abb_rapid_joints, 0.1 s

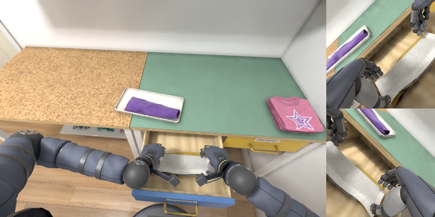R joints -2 45 -45 131 0 -65 51, 356 -147 765, 3 4 -100, 98 21 4, 50, tips 15 14 124, 21 80 125, 4 79 125, -13 80 122, -27 82 109. L joints 46 34 -102 126 0 -82 92, 346 45 765, 3 -4 -100, -98 20 -4, 51, tips 15 -14 124, 21 -79 125, 4 -80 125, -13 -80 122, -27 -82 109. Torso joints 696. Base. Head 5 52. Camera 125 6 1401, 61 5 -79, 9 -100 0
T_ROB_R: MoveAbsJ [-2.3,45.0,-44.9,130.8,0.1,-65.2,51.0], vmax, fine, tool0;
T_ROB_R: g_MoveTo 50.3;
T_ROB_R: Set_thumb [15.1,14.2,124.4];
T_ROB_R: Set_index [21.1,79.7,125.1];
T_ROB_R: Set_middle [3.7,79.2,125.2];
T_ROB_R: Set_ring [-12.6,80.0,121.7];
T_ROB_R: Set_little [-27.4,81.7,109.2];
T_ROB_L: MoveAbsJ [46.3,34.3,-101.5,126.2,-0.1,-82.2,91.6], vmax, fine, tool0;
T_ROB_L: g_MoveTo 50.5;
T_ROB_L: Set_thumb [15.1,-14.0,124.5];
T_ROB_L: Set_index [21.2,-79.3,125.1];
T_ROB_L: Set_middle [3.8,-79.8,125.4];
T_ROB_L: Set_ring [-12.9,-80.0,121.6];
T_ROB_L: Set_little [-27.5,-81.8,109.4];
Set_torso [696.3];
Set_base [0.0,0.0,0.0];
Set_head [4.9,51.9];

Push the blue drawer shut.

T_ROB_R: MoveAbsJ [-1.3,46.3,-43.6,133.8,2.2,-67.5,50.6], vmax, fine, tool0;
T_ROB_R: Set_thumb [15.4,13.9,124.5];
T_ROB_R: Set_index [20.9,79.8,124.7];
T_ROB_R: Set_middle [3.6,79.3,125.2];
T_ROB_R: Set_ring [-12.7,79.8,121.3];
T_ROB_L: MoveAbsJ [48.3,35.4,-100.7,129.1,1.6,-83.6,91.2], vmax, fine, tool0;
T_ROB_L: g_MoveTo 51.0;
T_ROB_L: Set_thumb [15.2,-14.2,124.5];
T_ROB_L: Set_index [21.0,-79.4,125.6];
T_ROB_L: Set_middle [3.8,-80.1,125.3];
T_ROB_L: Set_ring [-12.9,-80.2,121.6];
Set_base [-0.1,0.0,0.0];
